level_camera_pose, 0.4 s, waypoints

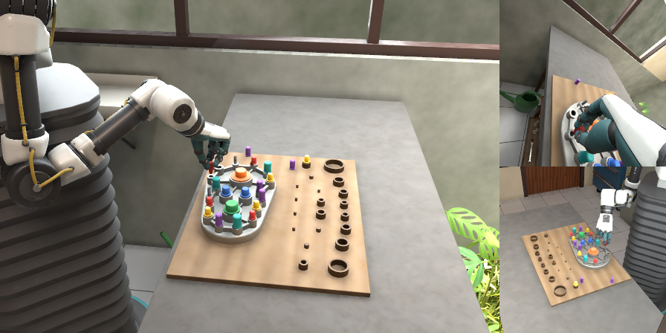R -96 593 1038, 3 100 4, 64 -5 77, 2, tips 15 39 124, 24 55 125, 6 58 125, -10 43 56, -22 42 51. Base. Camera 687, 0 50 86, 100 0 0
R476648509503600504564495577002t500500500i500500500m500500500r500500500l500500500 B500500500

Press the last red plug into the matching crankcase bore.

R476652510503600504564495577000t500515494i498491496m500492496
